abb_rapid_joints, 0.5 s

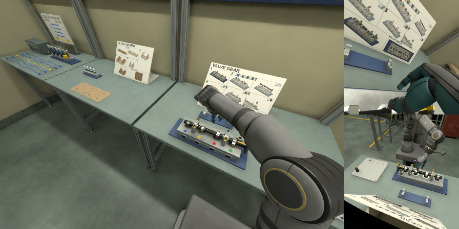R joints -17 20 27 88 -48 74 94, 480 208 138, 0 0 -100, 79 -62 0, 13, tips 13 21 105, 13 57 106, 5 37 62. Torso joints 452. Base. Camera 10 199 596, 61 34 -71, 49 -87 0
MoveAbsJ [-16.5,19.9,27.4,88.2,-47.9,73.6,94.3], vmax, fine, tool0;
g_MoveTo 13.3;
Set_thumb [12.8,21.2,104.7];
Set_index [13.0,57.2,105.8];
Set_middle [5.5,37.0,61.8];
Set_torso [451.8];
Set_base [0.0,0.0,0.0];

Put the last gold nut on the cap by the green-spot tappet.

MoveAbsJ [7.2,3.7,21.4,106.9,-29.0,39.9,45.9], vmax, fine, tool0;
g_MoveTo 13.4;
Set_thumb [13.0,21.1,104.7];
Set_index [12.9,56.9,105.1];
Set_middle [5.4,37.1,61.5];
